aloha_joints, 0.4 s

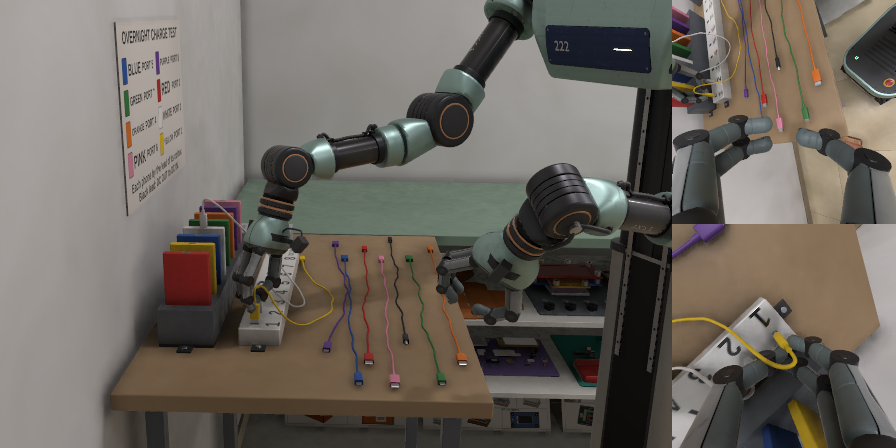R joints 34 -4 50 2 -66 -25, 662 -170 929, 31 11 -94, 84 42 33, 0, tips 0 -5 143, 12 11 146, -12 -2 144. L joints -1 6 104 43 -91 -43, 445 123 996, 14 -61 -78, -61 57 -55, 22, tips 0 20 129, 12 -19 130, -12 -19 131. Torso joints 908. Base. Camera 1047 945 1398, -42 -87 -27, -90 43 1
[-0.013, 0.100, 1.810, 0.751, -1.594, -0.748, 0.18, 0.000, 0.020, 0.129, 0.012, -0.019, 0.130, -0.012, -0.019, 0.131, 0.599, -0.077, 0.875, 0.038, -1.148, -0.436, 0.00, 0.000, -0.005, 0.143, 0.012, 0.011, 0.146, -0.012, -0.002, 0.144, 0.908, 0.000, 0.000, 0.000]

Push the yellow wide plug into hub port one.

[-0.011, 0.099, 1.808, 0.751, -1.594, -0.749, 0.18, 0.000, 0.020, 0.129, 0.012, -0.019, 0.130, -0.012, -0.019, 0.131, 0.603, -0.074, 0.846, 0.041, -1.122, -0.439, 0.00, 0.000, 0.022, 0.126, 0.012, -0.014, 0.133, -0.012, -0.019, 0.133, 0.908, 0.000, 0.000, 0.000]
